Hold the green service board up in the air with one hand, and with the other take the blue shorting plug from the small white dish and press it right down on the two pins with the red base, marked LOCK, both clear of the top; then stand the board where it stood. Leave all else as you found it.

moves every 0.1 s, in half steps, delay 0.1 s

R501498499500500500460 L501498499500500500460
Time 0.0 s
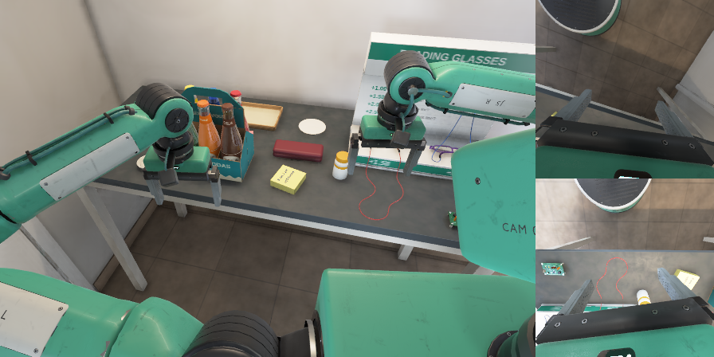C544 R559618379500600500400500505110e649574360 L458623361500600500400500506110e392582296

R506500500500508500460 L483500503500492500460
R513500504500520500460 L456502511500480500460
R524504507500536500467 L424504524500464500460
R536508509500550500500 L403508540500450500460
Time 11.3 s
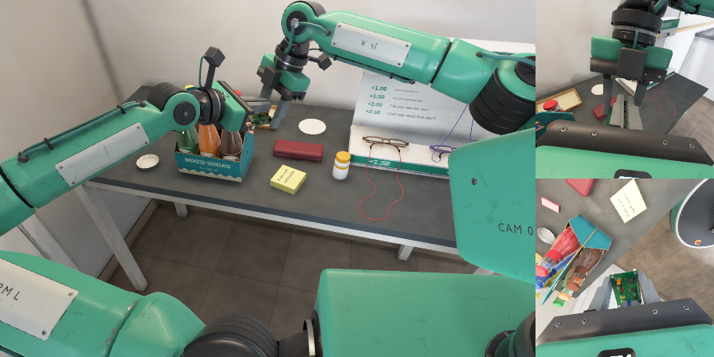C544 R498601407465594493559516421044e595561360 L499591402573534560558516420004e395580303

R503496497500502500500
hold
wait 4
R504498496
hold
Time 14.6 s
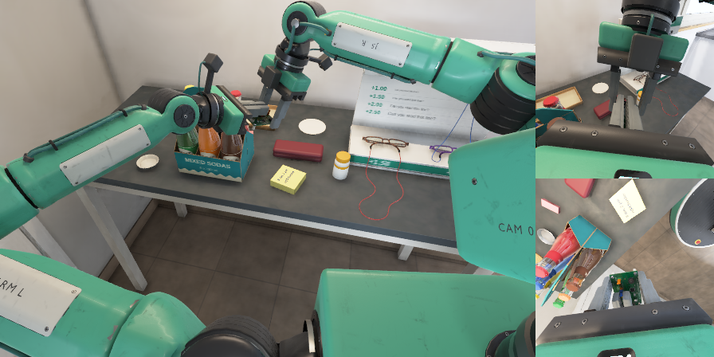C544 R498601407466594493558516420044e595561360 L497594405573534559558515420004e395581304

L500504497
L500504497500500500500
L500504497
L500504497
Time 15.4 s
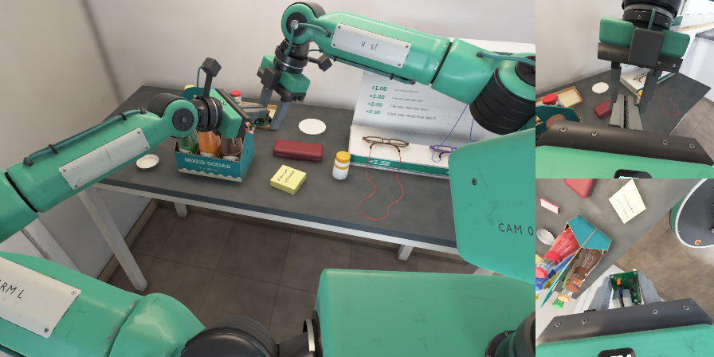C544 R498602407466594493558516420044e595561360 L497596405573533559558515420004e394582303

hold
L503500497
L504496498499500501510
L504494498499500501505
hold
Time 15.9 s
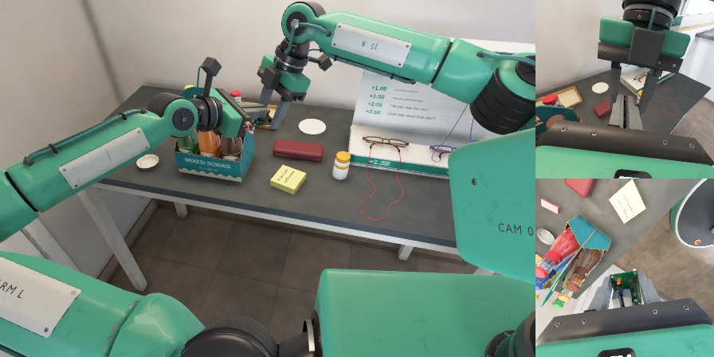C544 R498601407466594494558516420044e595561360 L497595405573533559558514420014e394582303

hold
L501498496
L496490490
L488482483
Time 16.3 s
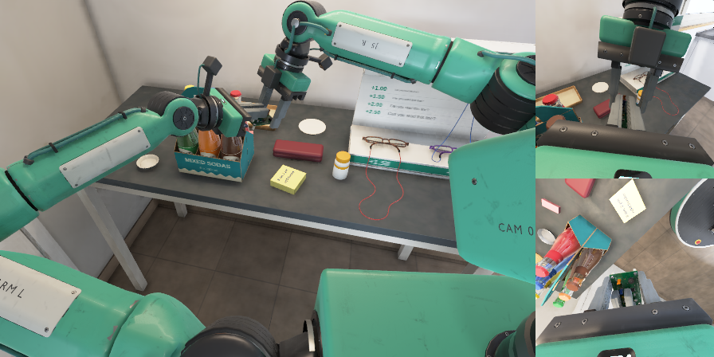C544 R498601407465594493558516420044e595561360 L496595404573534559558514420009e394582303

R506498497500498500500 L484474479
R511498494501494501500 L484472476
R524500492503488500500 L488478480
R539502488504480498500 L495484487
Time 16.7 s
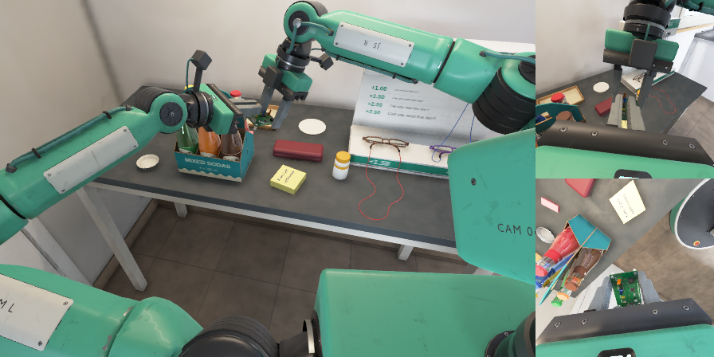C544 R500601406466594493561517423044e598561361 L492590400573534559558514420009e393584298

R565506482507468498500 L497484489
R589510477508456500500 L494480486501500501500
R610516472510446498500 L493476485
R624522469511438497500e602512504 L491474483
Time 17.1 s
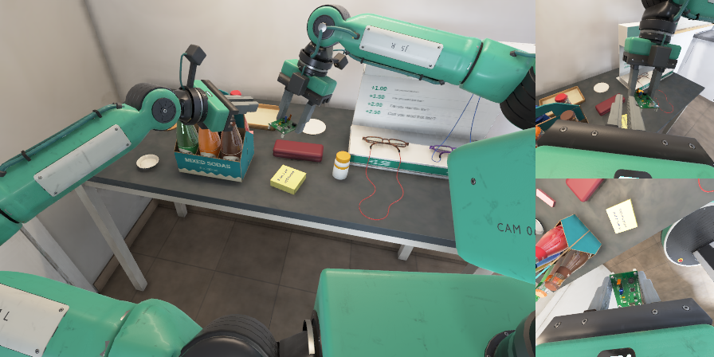C544 R517604402469595489581520445044e615562363 L491587398573534559558515420009e392585296

R631528468513436495500 L491474483
R634532468513434495500 L493476482
R634538468510434496500 L494476483
R629540469510436496500 L494476483
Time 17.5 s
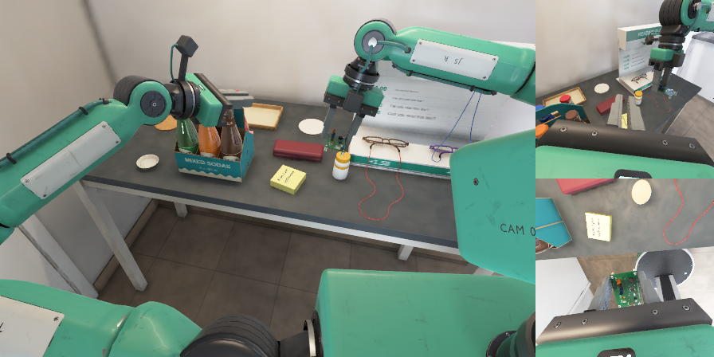C544 R544611396478597486597521490044e638566361 L489582395573534559558515420009e391586293

R611536474510446496500 L494478486
R590530478508456497500 L493482487
R566524483506466497500 L496484490
R556522485504470498500 L497488492
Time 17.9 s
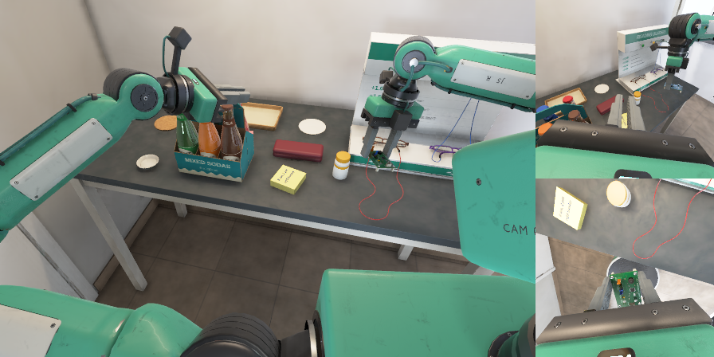C544 R563618391485598486596518523044e653571357 L487578393573534560558515420009e391587291

R575530483507460498500
R603544477511446497500e576522464
R615554475511440497500
R613554475511438497500
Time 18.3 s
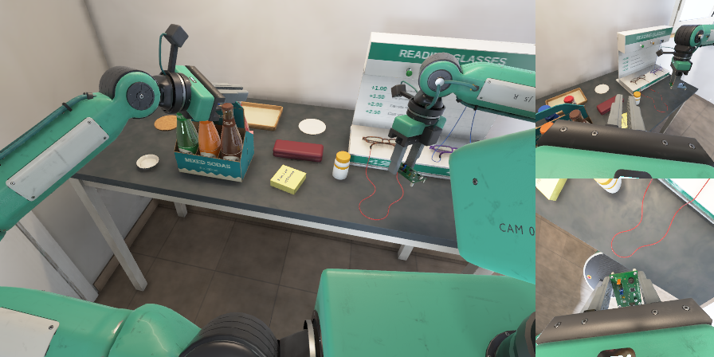C544 R582626387491599489582514556044e668576350 L487578393573534559558515420009e391587291

R604558478511436497500
R596558481513436495500
R584556481513438495500
R573552484511444497500
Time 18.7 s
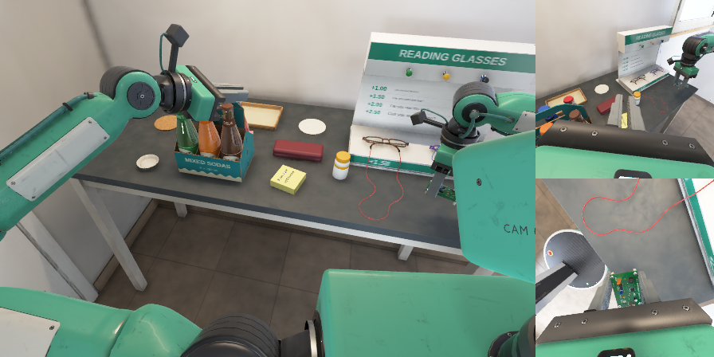C544 R602639383498600495548505587044e683584339 L487578393573534559558515420009e391587291

R556544488510456498500
R546540489506466500500e532516467
R541544489503482500500e523514473
R541552489
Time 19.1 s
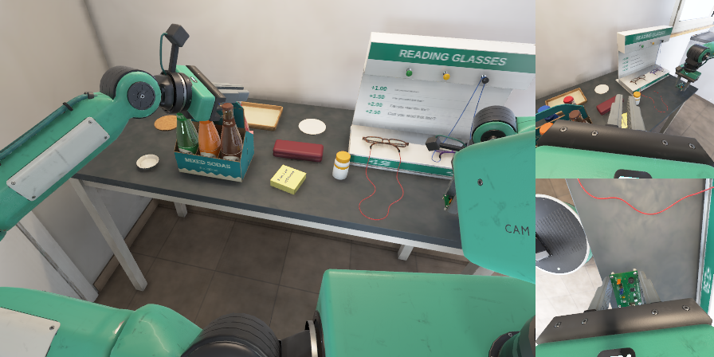C544 R612648381499600500525500597044e691588332 L487578393573534559558515420009e391587291

R534550491
R521538495 L501496499
R510528496
R506520497
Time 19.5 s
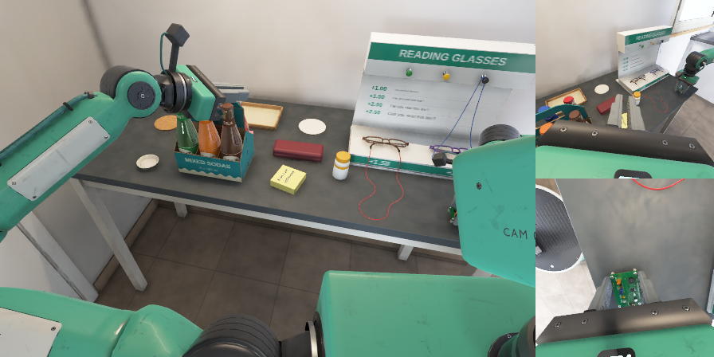C544 R617658380499600500525501597044e694592328 L487578393573534559558515420009e391587291

R503514497
R501510499
hold
hold
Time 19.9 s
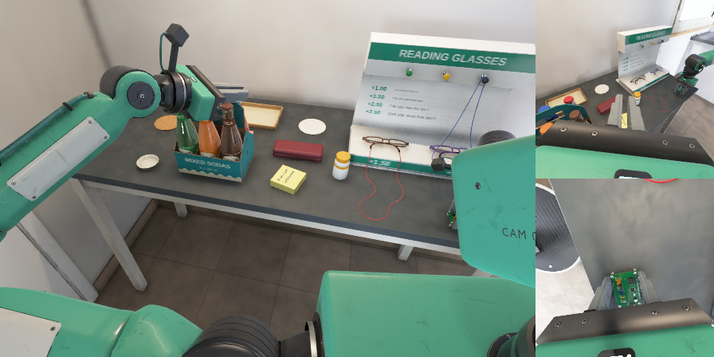C544 R618660380500600500525500597044e694593328 L487578393573534559558515420009e391587291

hold
R501502499500500500513
hold
hold
hold
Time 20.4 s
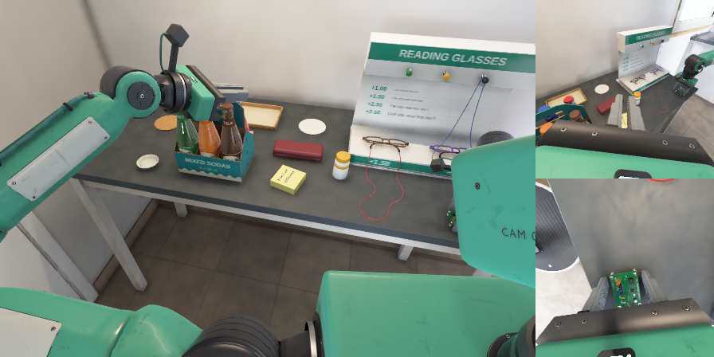C544 R618660380501600500525500597057e694593329 L487578393573534559558515420009e391587291

R500486497
R500468497
R501444499
R501424499
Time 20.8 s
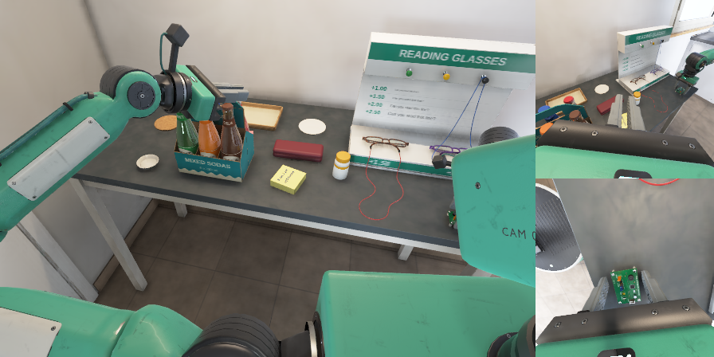C544 R618654380500600500525500597057e694591328 L487578393573534559558515420009e391587291

R501416499e499462499
R501426499
R501448499
R500476497
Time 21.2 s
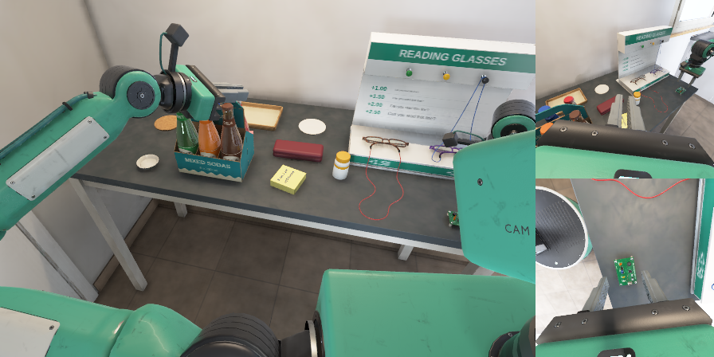C544 R618639380500600500525500597057e694585327 L487578393573534559558515420009e391587291

hold
hold
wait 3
R500500500
hold
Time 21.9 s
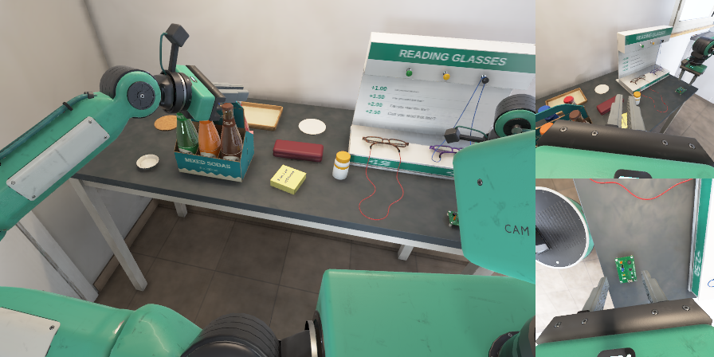C544 R617639380500600500525500597057e694585328 L487578393573534559558515420009e391587291

hold
hold
hold
hold
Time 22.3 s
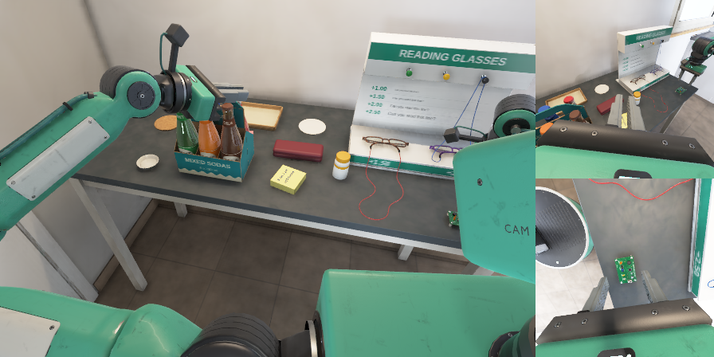C544 R617639380500600500525500597057e694585328 L487578393573534559558515420009e391587291

hold
hold
hold
hold
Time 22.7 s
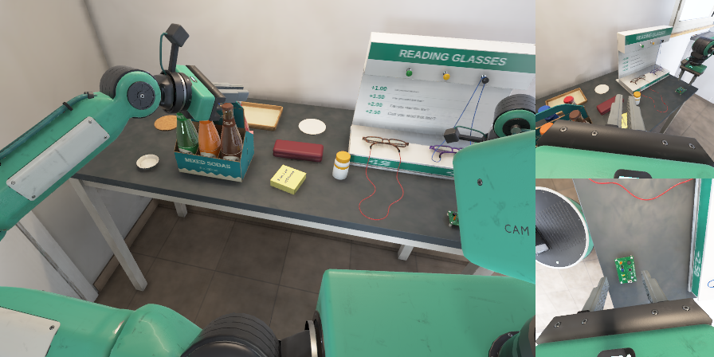C544 R617639380500600500525500597057e694585328 L487578393573534559558515420009e391587291

done
